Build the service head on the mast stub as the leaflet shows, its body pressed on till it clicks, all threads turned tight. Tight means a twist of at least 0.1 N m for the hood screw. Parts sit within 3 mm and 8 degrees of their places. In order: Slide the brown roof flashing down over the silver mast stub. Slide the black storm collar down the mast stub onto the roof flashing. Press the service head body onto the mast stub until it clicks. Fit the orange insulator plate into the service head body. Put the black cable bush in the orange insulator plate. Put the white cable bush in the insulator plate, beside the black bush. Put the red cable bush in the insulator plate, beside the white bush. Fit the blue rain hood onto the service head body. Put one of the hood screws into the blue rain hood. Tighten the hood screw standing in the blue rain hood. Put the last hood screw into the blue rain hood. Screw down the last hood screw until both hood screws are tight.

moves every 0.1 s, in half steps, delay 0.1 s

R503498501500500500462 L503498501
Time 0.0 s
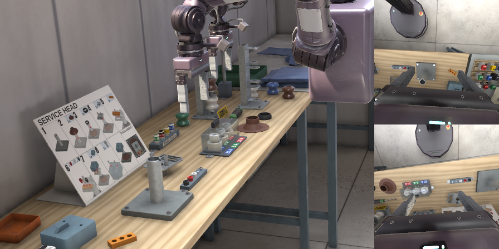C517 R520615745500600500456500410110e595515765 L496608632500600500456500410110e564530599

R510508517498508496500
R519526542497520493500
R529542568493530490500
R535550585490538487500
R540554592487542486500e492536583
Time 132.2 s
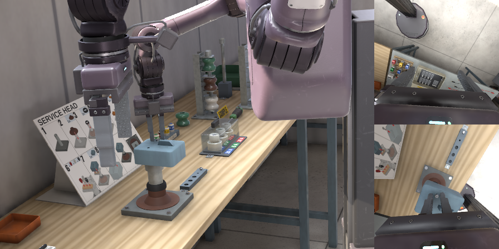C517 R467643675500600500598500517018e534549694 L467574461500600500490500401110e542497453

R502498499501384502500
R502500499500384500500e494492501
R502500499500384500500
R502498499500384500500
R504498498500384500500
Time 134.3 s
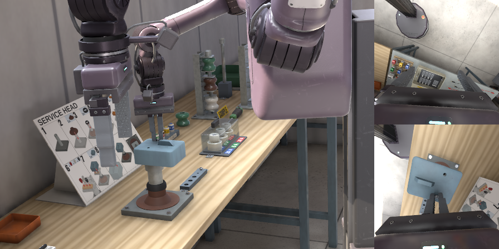C517 R468644676500600500400500502009e534548694 L468574461500600500490500401110e542496453

R502500499500508500500
R502500499500550500500e496494500 Le496502500
R502500499500592500500
R502500499500612500500
R502500499500616500500
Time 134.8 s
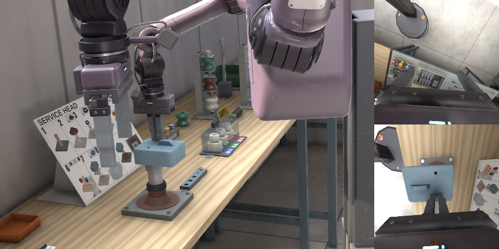C517 R468644676500600500412500547009e533547694 L468574461500600500490500401110e542497453

R502500499500616500500
R502500499501616502500
R502500499501616502500
R502500499500616500500e496498500
R502500499500616500500
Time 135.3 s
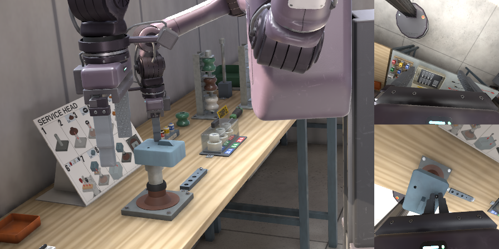C517 R468644676500600500514500599009e534549694 L468574461500600500490500401110e542497453

R502500499500616500500
R502498499500614500500
R502498499500616500500
R502498499500616500500
R502498499500616500500e494500501
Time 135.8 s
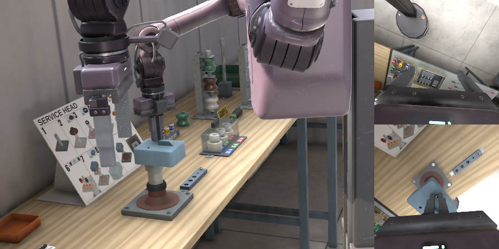C517 R468644676500600500594500533009e535550694 L467574461500600500490500401110e542496453

R502498499500616500500
R501498497500616500500
R501498497500616500500
R501498497500616500500
R501498497500616500500e496500500
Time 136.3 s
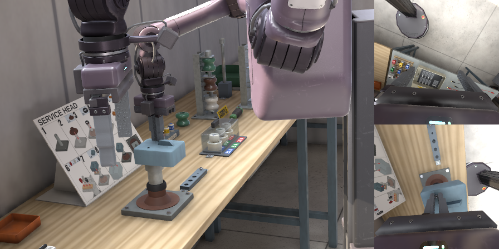C517 R468644676500600500579500439009e535550694 L468574461500600500490500401110e542497453

R501498497500616500500
R501498497500616500500
R502498499500616500500
R502498499500616500500
R502498499500616500500e496500500
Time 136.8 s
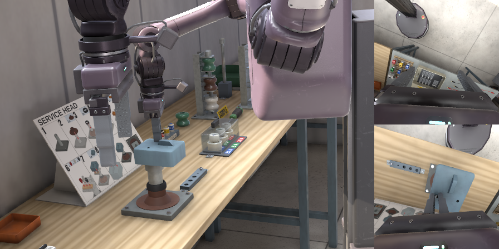C517 R468644676501600500470500405009e535551694 L467574461500600500490500401110e542497453

R500498500501616502500
R500498500501608502500
R500498500500568500500
hold
hold
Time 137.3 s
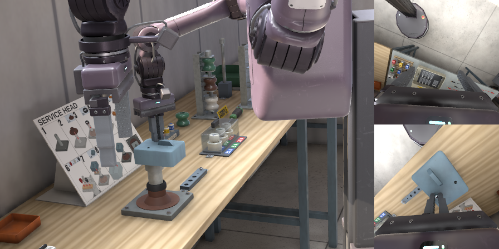C517 R468644676500600500414500450009e535552694 L468574461500600500490500401110e542497453

hold
R500498500501500502510
hold
hold
hold
hold
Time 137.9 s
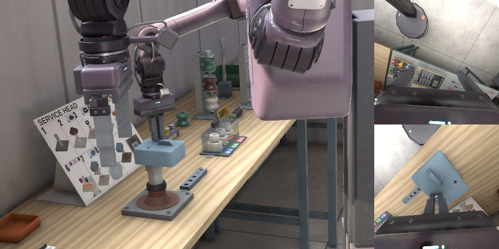C517 R468644676500600500413500450011e535552694 L468574461500600500490500401110e542497453

hold
R504498498500472500500
R504498500500426500500
R504498500500394500500e491494500
R504498498500386500500
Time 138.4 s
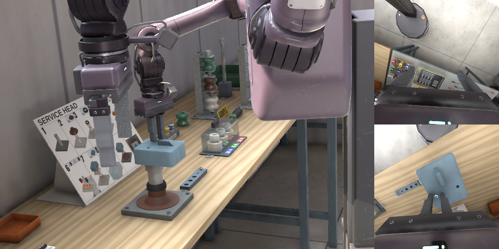C517 R468644676500600500437500422019e535551694 L467574461500600500490500401110e542497453

R501496497500384500500
R502498499500384500500
R502500499500384500500
R504500500500384500500
R503498501500384500500e496494500
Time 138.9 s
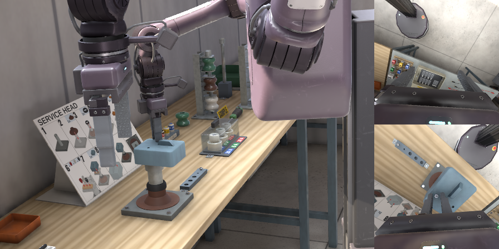C517 R468644676500600500551500414019e535551694 L467574461500600500490500401110e542497453

R502498499500384500500
R502498499501384502500
R504500498500384500500
R502498499500384500500
R502498499500384500500e494492501
